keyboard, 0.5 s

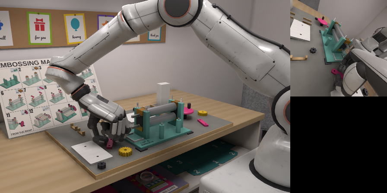R -110 397 816, 4 100 0, 100 -4 -3, 2, tips 24 48 155, 26 82 157, 9 62 96, -14 58 85, -30 57 77. Base. Camera 415, 0 27 96, 100 -2 0

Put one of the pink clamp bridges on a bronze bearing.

> a3 r91 s1 q1 x2 middle 0 2 -5 ring 0 1 -4 little -1 2 -4
